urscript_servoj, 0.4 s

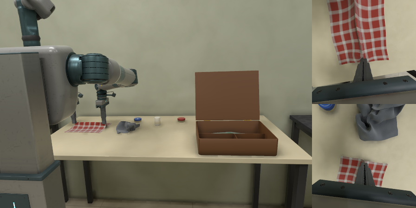R joints 79 8 -97 62 -96 77 -33, 713 -15 43, 0 1 -100, -100 4 0, 2. L joints 82 28 -101 69 -92 73 -50, 724 214 43, 0 -1 -100, -100 4 0, 1. Torso joints 751. Base. Camera -837 -601 535, 97 13 -23, 13 -99 -4
servoj([1.3796, 0.1426, -1.6876, 1.0740, -1.6700, 1.3379, -0.5741]) # right
rq_move(250) # right
servoj([1.4250, 0.4849, -1.7654, 1.2129, -1.5982, 1.2662, -0.8680]) # left
rq_move(252) # left
set_torso([0.751])
set_base([0.000, 0.000, 0.0000])

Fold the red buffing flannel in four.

servoj([1.4626, 0.1655, -1.6533, 1.1360, -1.6174, 1.4240, -0.5496]) # right
rq_move(249) # right
servoj([1.5116, 0.5176, -1.7403, 1.2892, -1.5627, 1.3548, -0.8372]) # left
rq_move(250) # left
set_base([0.000, 0.000, 0.0002])
